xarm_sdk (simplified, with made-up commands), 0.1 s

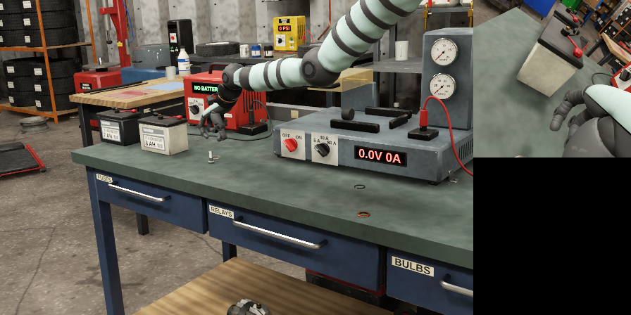R 716 -77 54, 0 0 -100, 98 -20 0, 26, tips 15 18 109, 23 75 110, 5 43 74, -11 40 66, -27 37 60. Base. Camera -453 1091 475, 65 -71 -28, -75 -66 -6
arm.set_servo_cartesian([716.0, -77.1, 54.1, -179.8, -0.1, 78.3])
arm.set_gripper_position(230)
arm.move_thumb(15.3, 18.0, 109.0)
arm.move_index(23.4, 74.6, 109.5)
arm.move_middle(5.0, 43.4, 74.2)
arm.move_ring(-11.3, 40.0, 66.3)
arm.move_little(-27.0, 37.4, 59.6)
base.move(0.0, 0.0, 0.0)

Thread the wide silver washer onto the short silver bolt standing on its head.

arm.set_servo_cartesian([708.0, -72.0, 34.1, -179.9, -0.1, 78.3])
arm.set_gripper_position(245)
arm.move_thumb(15.3, 17.2, 109.0)
arm.move_index(23.6, 75.1, 109.5)
arm.move_middle(5.0, 43.4, 74.3)
arm.move_ring(-11.6, 39.9, 66.4)
arm.move_little(-26.6, 37.5, 59.7)
